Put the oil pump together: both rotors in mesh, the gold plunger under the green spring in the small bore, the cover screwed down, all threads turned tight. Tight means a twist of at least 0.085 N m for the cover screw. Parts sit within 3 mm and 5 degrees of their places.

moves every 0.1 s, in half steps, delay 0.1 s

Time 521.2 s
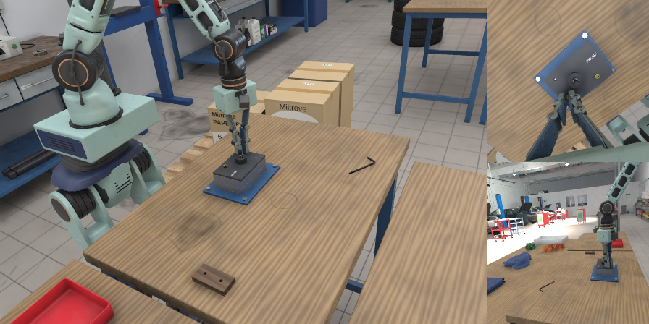C532 R484630476500600501411500455008e432491494

R500500500498602501500
R500500500498604499500
R500500500498604499500
R500500500500604500500
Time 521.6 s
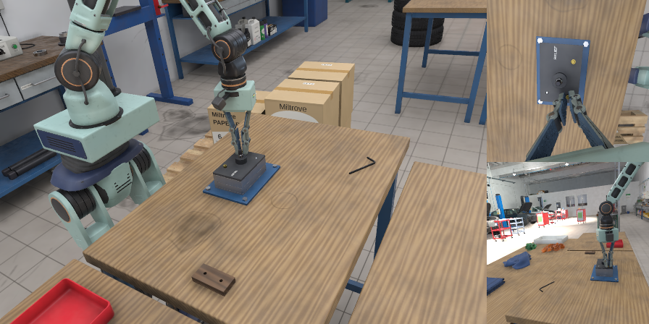C532 R484630476500600500405500531008e433492501

R500500500500604500500
R500500500499604502500
R500500500498592501500
R500500500498574501500
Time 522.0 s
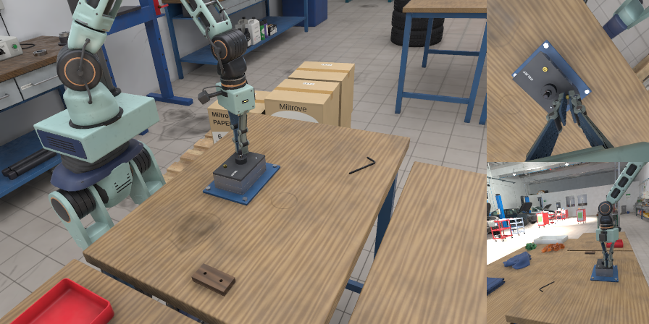C532 R484630476500600501454499589008e435494508

R500500500498558499500
R501500498500546500500
R501500498500530500500
R501500498500514500500
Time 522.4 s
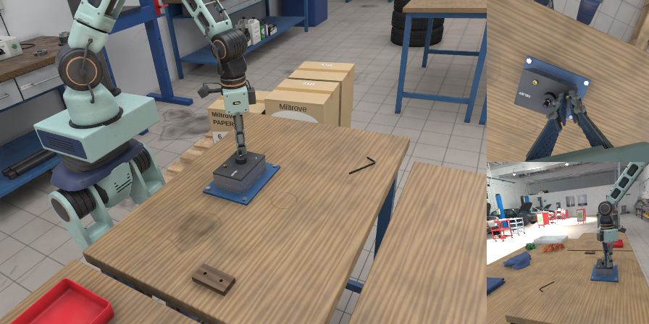C532 R484630476500600500494500600008e435496513

hold
hold
R500500500500500500522
hold
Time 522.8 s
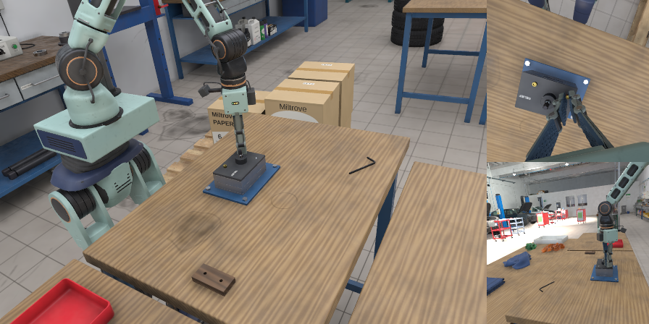C532 R484630476500600500497500600008e436496513

hold
R500500500
hold
hold
